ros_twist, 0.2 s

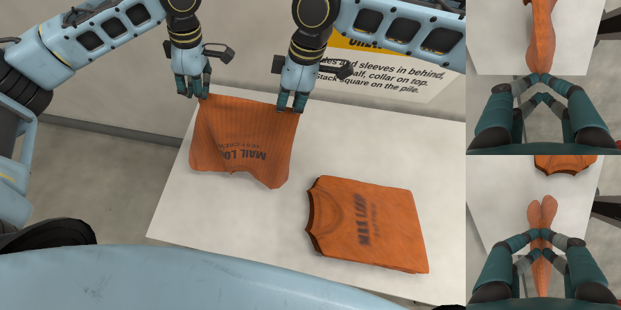R 479 -42 1211, 0 0 -100, -100 1 0, 0, tips 18 -13 130, 19 2 130, -19 5 131, -19 -12 130. L 480 177 1211, 0 1 -100, -100 1 0, 0, tips 19 2 130, 19 -12 130, -19 -7 132, -19 4 132. Base. Head 12 60. Camera 120 14 1585, 48 10 -87, 20 -98 0

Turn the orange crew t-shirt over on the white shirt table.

right_twist: {linear: {x: 0.000, y: 0.000, z: 0.000}, angular: {x: 0.00, y: 0.00, z: 0.00}}
right_gripper: {position: 0.000}
right_thumb: {thumb_x: 0.000, thumb_y: 0.000, thumb_z: 0.000}
right_index: {index_x: 0.000, index_y: 0.000, index_z: 0.000}
right_middle: {middle_x: 0.000, middle_y: 0.000, middle_z: 0.000}
right_ring: {ring_x: 0.000, ring_y: 0.000, ring_z: 0.000}
left_twist: {linear: {x: 0.000, y: 0.000, z: 0.000}, angular: {x: 0.00, y: 0.00, z: 0.00}}
left_gripper: {position: 0.000}
left_thumb: {thumb_x: 0.000, thumb_y: 0.000, thumb_z: 0.000}
left_index: {index_x: 0.000, index_y: 0.000, index_z: 0.000}
left_middle: {middle_x: 0.000, middle_y: 0.000, middle_z: 0.000}
left_ring: {ring_x: 0.000, ring_y: 0.000, ring_z: 0.000}
cmd_vel: {linear: {x: 0.000, y: 0.000}, angular: {z: 0.00}}
head: {pan: 0.00, tilt: 0.00}
